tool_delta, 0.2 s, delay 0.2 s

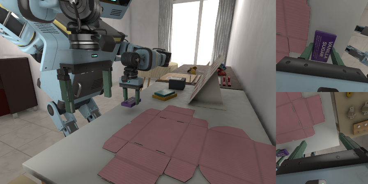R -117 131 364, 0 100 0, -52 0 -85, 110. L -34 276 739, 0 100 0, -86 0 50, 57. Base. Camera 331, 0 30 96, 100 0 0

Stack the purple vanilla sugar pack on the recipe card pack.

R500499500 L392475486500500512497
